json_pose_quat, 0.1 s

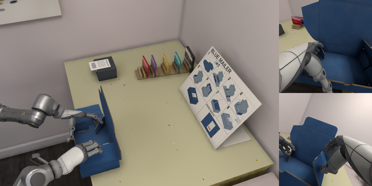R 546 -106 137, 57 35 -74, 77 7 63, 56, tips 13 17 134, 25 90 136, 6 90 135, -11 90 132. L 549 59 49, 19 -61 -77, -92 -38 8, 104, tips 6 33 119, 33 -139 116, 5 -134 120, -11 -130 121. Base. Camera 534 -736 1074, 23 67 -71, 95 -32 1
{"right": {"position": [0.546, -0.106, 0.137], "rotation": [0.118, 0.592, 0.721, 0.339], "gripper": 0.056, "thumb": [0.013, 0.017, 0.134], "index": [0.025, 0.090, 0.136], "middle": [0.006, 0.090, 0.135], "ring": [-0.011, 0.090, 0.132]}, "left": {"position": [0.549, 0.059, 0.049], "rotation": [0.217, 0.789, -0.513, 0.259], "gripper": 0.104, "thumb": [0.006, 0.033, 0.119], "index": [0.033, -0.139, 0.116], "middle": [0.005, -0.134, 0.120], "ring": [-0.011, -0.130, 0.121]}, "base": [0.000, 0.000, 0.000]}

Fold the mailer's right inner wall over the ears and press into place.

{"right": {"position": [0.544, -0.109, 0.126], "rotation": [0.079, 0.649, 0.694, 0.301], "gripper": 0.060, "thumb": [0.012, 0.013, 0.134], "index": [0.025, 0.089, 0.136], "middle": [0.006, 0.089, 0.135], "ring": [-0.011, 0.091, 0.132]}, "left": {"position": [0.549, 0.058, 0.041], "rotation": [0.232, 0.792, -0.507, 0.249], "thumb": [0.006, 0.032, 0.120], "index": [0.025, -0.133, 0.120], "middle": [0.006, -0.135, 0.120]}}
